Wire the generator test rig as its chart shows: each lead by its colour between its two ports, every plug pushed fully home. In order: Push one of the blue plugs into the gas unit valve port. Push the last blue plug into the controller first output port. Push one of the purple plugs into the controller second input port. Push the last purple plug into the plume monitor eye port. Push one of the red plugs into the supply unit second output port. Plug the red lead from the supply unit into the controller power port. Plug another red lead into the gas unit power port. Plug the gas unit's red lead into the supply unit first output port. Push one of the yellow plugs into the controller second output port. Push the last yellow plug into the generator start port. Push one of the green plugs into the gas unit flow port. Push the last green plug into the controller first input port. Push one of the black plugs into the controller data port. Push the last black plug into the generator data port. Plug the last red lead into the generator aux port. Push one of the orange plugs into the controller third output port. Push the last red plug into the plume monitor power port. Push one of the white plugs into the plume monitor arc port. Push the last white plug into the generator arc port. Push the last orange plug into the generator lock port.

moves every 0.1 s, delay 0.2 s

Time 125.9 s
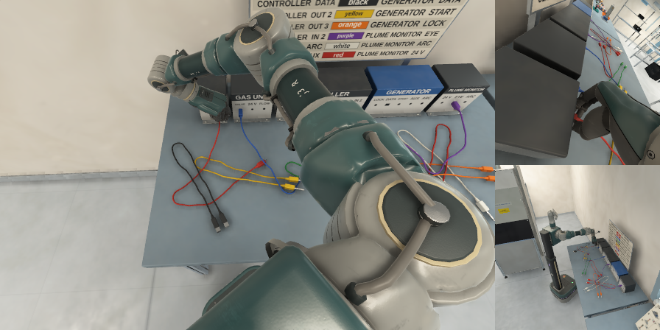C560 R477648381507599511599494490007t513534624i524556626m506556626r490543556l478542551e510563343 E463560

hold
R499499510
R500500503
R501500497
R500500497
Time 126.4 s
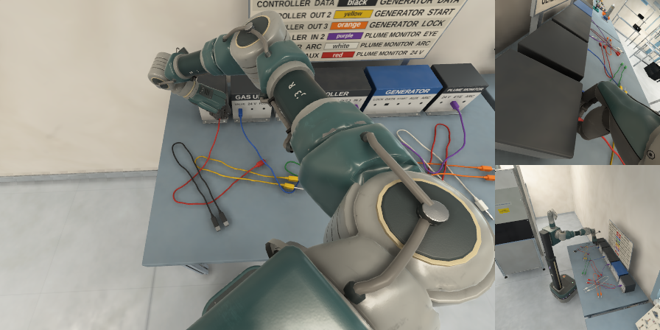C560 R477648384507599510599494489006t512535624i525557626m506557626r490543556l478542551e508564343 E463560

R500499498
hold
hold
Rt504520493m499489495
R500498499t503514496i498493497m499494497r500499502l500499501
R500495497t502502499i499502499m500503499r500499504l501499503
